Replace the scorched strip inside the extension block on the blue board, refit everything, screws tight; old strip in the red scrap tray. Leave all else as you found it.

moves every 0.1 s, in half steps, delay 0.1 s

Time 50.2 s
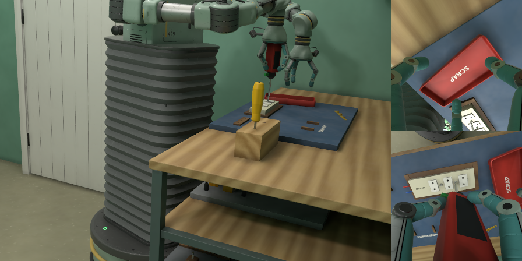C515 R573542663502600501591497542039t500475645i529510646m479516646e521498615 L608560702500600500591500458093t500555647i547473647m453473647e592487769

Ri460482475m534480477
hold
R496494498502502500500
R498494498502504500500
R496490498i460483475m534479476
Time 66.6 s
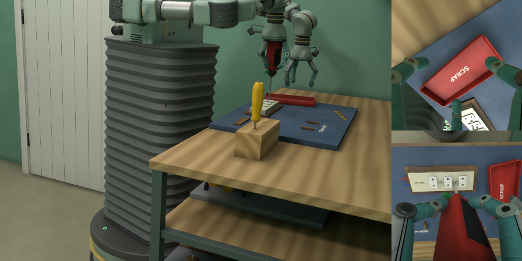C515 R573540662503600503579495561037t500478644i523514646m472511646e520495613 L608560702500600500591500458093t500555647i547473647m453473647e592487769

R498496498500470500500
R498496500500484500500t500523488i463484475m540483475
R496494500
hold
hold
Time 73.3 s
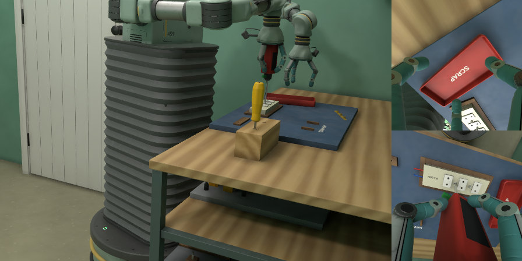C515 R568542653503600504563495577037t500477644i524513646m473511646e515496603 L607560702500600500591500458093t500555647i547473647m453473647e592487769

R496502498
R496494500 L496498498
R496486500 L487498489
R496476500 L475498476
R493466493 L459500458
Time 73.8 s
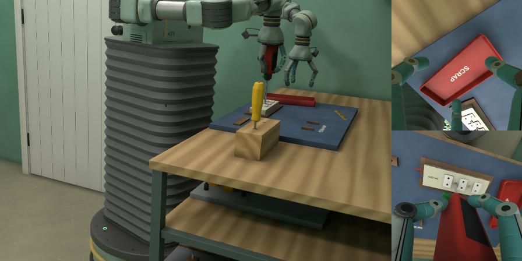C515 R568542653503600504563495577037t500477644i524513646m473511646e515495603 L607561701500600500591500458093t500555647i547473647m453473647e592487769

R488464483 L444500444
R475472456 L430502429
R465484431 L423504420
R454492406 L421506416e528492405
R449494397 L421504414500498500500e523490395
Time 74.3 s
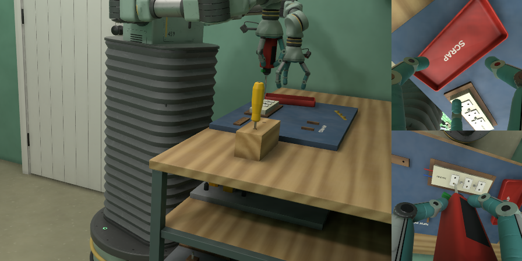C515 R565536646503600504563495577037t500477644i524513646m473511646e511491597 L595561688500600500591500458093t500555647i547473647m453473647e597486756

R447492393 L421502416
R445494393 L419504416
R447490393 L419504418498500500500
R449492393 L421504418
R451492400i464482476m538481475 L428506425
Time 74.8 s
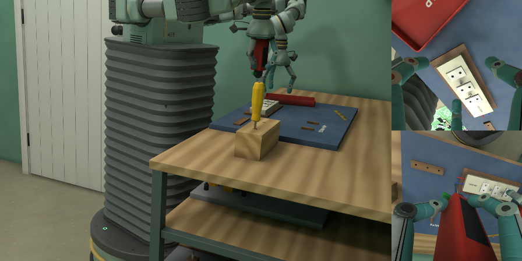C515 R553536621503600505563494577037t500477644i524513646m473511646e495491579 L577563668500600501591500459093t500555647i547473647m453473647e601484731

R457494412 L439508436
R465494435 L459516458
R476494458 L478520478
R488494481 L491516495
R495496494
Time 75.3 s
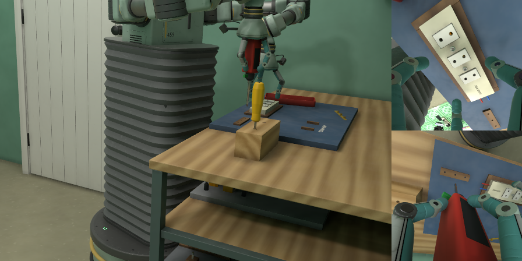C515 R545535603503600505563494577037t500477644i524513646m473511646e481490570 L565566655500600500591500459093t500555647i547473647m453473647e600488713

R498496500
hold
hold
L498506500
L498518500
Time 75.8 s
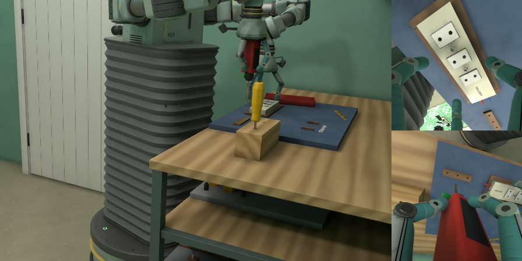C515 R544535602503600505563495577037t500477644i524513646m473511646e480490569 L565567655500600500591500459093t500555647i547473647m453473647e600488713

L500528500
L500532500
L500528500
L498522500
hold
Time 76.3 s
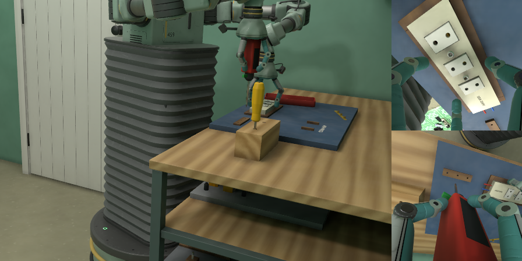C515 R544535602503600504563495577037t500477644i524513646m473511646e480490569 L566573655500600500591500459093t500555647i547473647m453473647e601492712

hold
L498498500
Lt500496500i497502500m504502500
Lt500488498i490506498m510506498
Lt500488498i490506498m510506498
Lt500489495i489506494m511506494
Lt500498501i498502501m503502501
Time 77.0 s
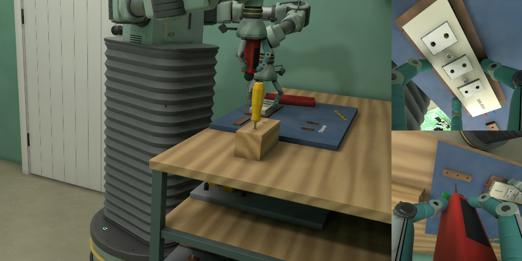C515 R544535602503600504563495577037t500477644i524513646m473511646e480490569 L566575655500600500591500459078t500547646i540476645m460476645e601494711

Lt500493501i493506501m507506501
Lt500487500i489509500m511510500
Lt500485498i487510498m513511498
Lt500482497i487511497m513512497
Li491511498
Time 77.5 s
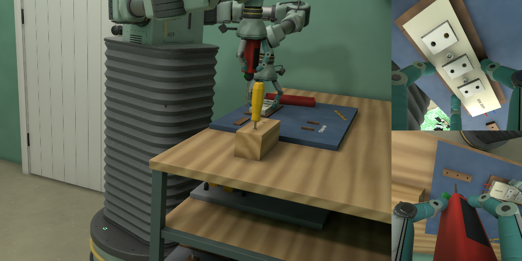C515 R544535602503600504563495577037t500477644i524513646m473511646e480490569 L566575655500600500591500459069t500547646i533478646m466478646e601494711

Lt500483497i493511498m510513497
Lm509513497
Li494512497m508514497
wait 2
L498492502i495512498m507514497
L498488502e497488494
hold
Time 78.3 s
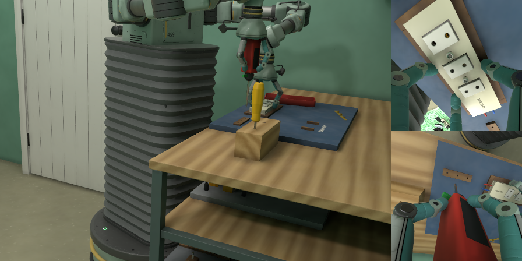C515 R544535602503600504563495577037t500477644i524513646m473511646e480490569 L566575655500600500591500459067t500548646i532480646m467479646e601494712

L496492500i496512498m506514497
hold
Li497512498
hold
Li498513498m505514498
L498494502
L498490502
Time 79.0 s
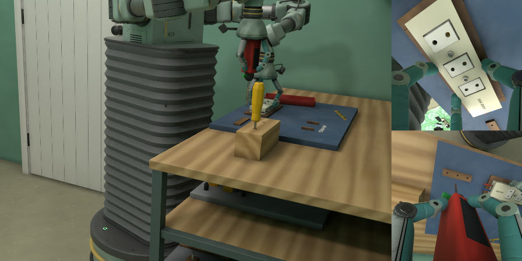C515 R544535602503600504563495577037t500477644i524513646m473511646e480490569 L565574655500600500591500459068t500548646i533480646m467480646e600492711

hold
hold
hold
R498496502500490500500 L498500500
R498496502500478500500 L498504500
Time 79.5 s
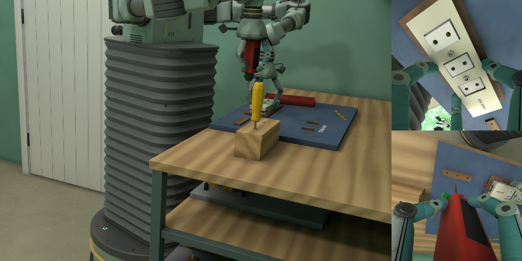C515 R544535602503600505563495577037t500477644i524513646m473511646e480490569 L566573655500600500591500459068t500549646i533481646m466480646e600491712

R500496502500458500500 L498508502
R500494500500444500500 L498508502
R500494500500430500500
R500494500500424500500 Lt500486498i497508498m504510498
R500496502500420500500 Lt500495500i499503500m501503500
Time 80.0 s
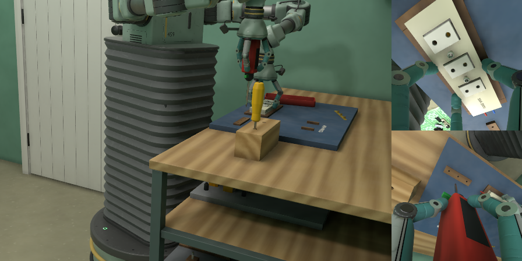C515 R545535602501600505534495594037t500477644i524513646m473511646e481487570 L566575655500600500591500459068t500549646i533481646m466480646e600493711

R500496502500420500500 Lt500501500i501500500m499500500
R502496502500420500500 Lt500502500i502499501m498499501
R500496502500420500500 Lt500503500i504499501m497499501
R500496502500420498500 Lt500504500i505498500m496498500
R500496502500420498500 Lt500506500i512494500m489495500
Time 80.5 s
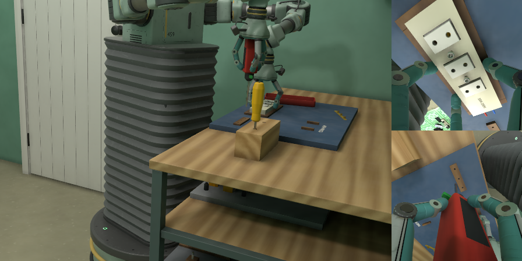C515 R545535602497600505472494596037t500477644i524513646m473511646e482482572 L566575655500600500591500459073t500552647i535479647m465478647e600493711

R500494502500420500500e511490509 L498498500t500503500i511494500
R500494504500420500500 L498496500t500501500m492496500
R500496504500420500500 L498482500t500499500
R500496504500420500500 L498462502
R498496504500420500500 L505438510t500499500
